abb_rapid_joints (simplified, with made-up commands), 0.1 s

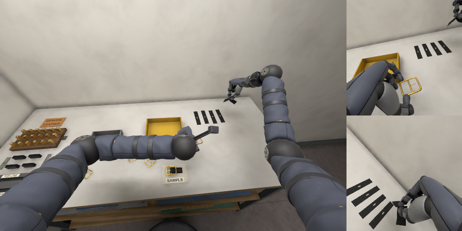R joints 53 20 -2 60 40 -81 -29, 712 -307 165, 4 11 -99, 90 42 8, 0, tips 12 34 124, 18 46 124, 6 44 68, -10 42 60, -22 40 54. L joints 58 12 -85 112 17 -92 117, 463 -92 104, 12 -41 -91, -95 -30 1, 20, tips 17 -22 107, 17 -71 108, 6 -44 67, -10 -42 59, -21 -40 54. Torso joints 767. Base. Head 0 46. Camera 130 -1 620, 69 0 -72, 0 -100 0
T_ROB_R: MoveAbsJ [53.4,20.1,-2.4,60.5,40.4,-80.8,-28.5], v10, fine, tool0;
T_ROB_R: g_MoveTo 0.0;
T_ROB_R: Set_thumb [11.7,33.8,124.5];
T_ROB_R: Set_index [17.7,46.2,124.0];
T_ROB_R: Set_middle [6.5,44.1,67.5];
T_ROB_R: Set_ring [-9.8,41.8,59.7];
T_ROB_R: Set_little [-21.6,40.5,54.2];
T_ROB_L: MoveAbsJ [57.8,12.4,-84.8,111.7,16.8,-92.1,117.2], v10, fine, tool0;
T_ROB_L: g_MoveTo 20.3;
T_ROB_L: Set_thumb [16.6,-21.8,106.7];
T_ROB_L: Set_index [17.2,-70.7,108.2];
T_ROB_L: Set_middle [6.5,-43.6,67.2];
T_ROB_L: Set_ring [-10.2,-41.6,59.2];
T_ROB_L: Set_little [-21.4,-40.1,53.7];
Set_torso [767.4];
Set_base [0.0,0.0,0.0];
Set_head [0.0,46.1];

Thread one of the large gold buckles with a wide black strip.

T_ROB_R: MoveAbsJ [52.9,18.9,-2.3,69.3,44.4,-87.4,-29.2], v400, fine, tool0;
T_ROB_R: g_MoveTo 0.3;
T_ROB_R: Set_thumb [15.6,40.1,123.1];
T_ROB_R: Set_index [18.1,42.6,122.8];
T_ROB_R: Set_middle [6.5,44.1,67.6];
T_ROB_R: Set_ring [-9.9,41.7,58.9];
T_ROB_R: Set_little [-21.0,40.4,53.6];
T_ROB_L: MoveAbsJ [61.2,17.4,-81.1,114.9,22.6,-89.7,112.0], v300, fine, tool0;
T_ROB_L: g_MoveTo 5.5;
T_ROB_L: Set_thumb [16.8,-24.2,105.8];
T_ROB_L: Set_index [17.3,-66.4,106.3];
T_ROB_L: Set_middle [6.4,-43.6,67.3];
T_ROB_L: Set_ring [-10.4,-41.7,58.4];
T_ROB_L: Set_little [-20.9,-40.0,53.7];
Set_torso [768.4];
